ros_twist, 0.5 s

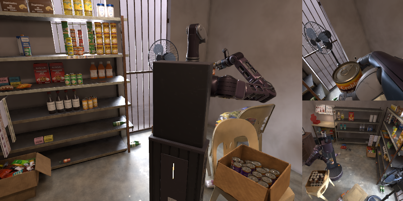R 509 -22 1196, 4 89 -46, 100 -4 1, 46, tips 13 13 104, 19 72 107, 5 71 105, -9 35 47, -18 35 43. Base. Camera -818 -234 1348, 84 45 -30, 47 -88 -1

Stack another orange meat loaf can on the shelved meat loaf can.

twist: {linear: {x: -0.043, y: 0.089, z: 0.263}, angular: {x: 0.00, y: 0.00, z: -0.23}}
gripper: {position: 0.031}
thumb: {thumb_x: 0.000, thumb_y: 0.000, thumb_z: 0.000}
index: {index_x: 0.000, index_y: 0.000, index_z: 0.000}
middle: {middle_x: 0.000, middle_y: 0.000, middle_z: 0.000}
ring: {ring_x: 0.000, ring_y: 0.000, ring_z: 0.000}
little: {little_x: 0.000, little_y: 0.000, little_z: 0.000}
cmd_vel: {linear: {x: 0.000, y: 0.000}, angular: {z: 0.000}}
